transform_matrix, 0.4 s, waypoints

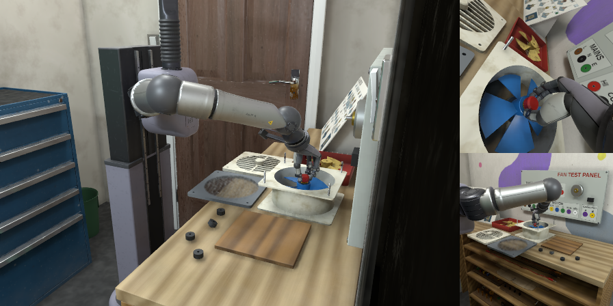R 531 -97 77, 0 -2 -100, 48 88 -2, 21, tips 12 23 104, 20 57 105, 5 56 105, -9 34 52. Base. Camera 717 -1015 463, -39 86 -33, 91 41 0
matrix: -0.876 0.483 -0.001 0.531 0.483 0.876 -0.017 -0.097 -0.008 -0.015 -1.000 0.077; gripper: 0.021; thumb: 0.012 0.023 0.104; index: 0.020 0.057 0.105; middle: 0.005 0.056 0.105; ring: -0.009 0.034 0.052
base: 0.000 0.000 0.000

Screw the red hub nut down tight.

matrix: -0.409 0.913 -0.002 0.531 0.913 0.409 -0.002 -0.096 -0.001 -0.002 -1.000 0.077; gripper: 0.007; thumb: 0.014 0.035 0.101; index: 0.019 0.049 0.103; middle: 0.005 0.050 0.103; ring: -0.009 0.034 0.049
